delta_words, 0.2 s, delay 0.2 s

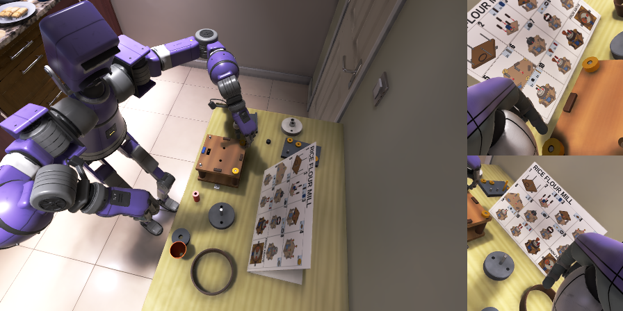R -225 623 236, 0 100 0, 99 0 12, 28, tips 15 17 124, 15 76 125, 6 44 74, -10 40 66. L 48 806 605, 0 100 0, -63 0 78, 25, tips 15 -19 124, 15 -75 125, 6 -44 74, -10 -40 66. Base. Camera 1786, 1 83 55, 100 -1 0

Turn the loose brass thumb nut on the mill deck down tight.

R right 0t500500500m500500500r500500500 L left 1 down 7 away 1 tipaway 0 close 1t500501500i500500500m500500500r500500500
